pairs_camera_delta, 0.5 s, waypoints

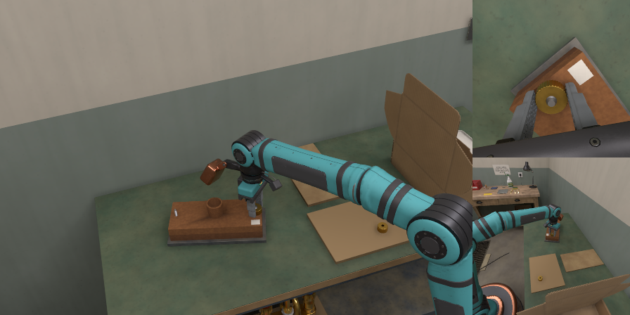R 59 154 1529, 9 79 60, -47 57 -68, 37. Base. Camera 1138, -8 -79 -61

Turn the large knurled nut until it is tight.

position x=-2 y=-1 z=+1 rotation rx=+5.7 ry=+51.5 rz=+39.4 grip=-9 | base forward=+0 left=+0 turn_left=+0.0
